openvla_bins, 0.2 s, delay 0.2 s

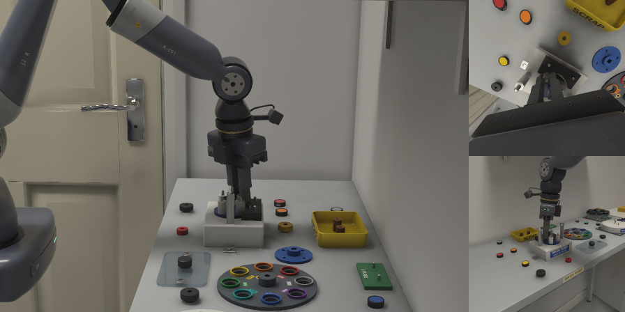R 11 73 1318, 7 94 34, 69 20 -69, 15. Camera 1340, 1 -97 -26

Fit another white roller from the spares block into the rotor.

128 128 128 128 128 128 69
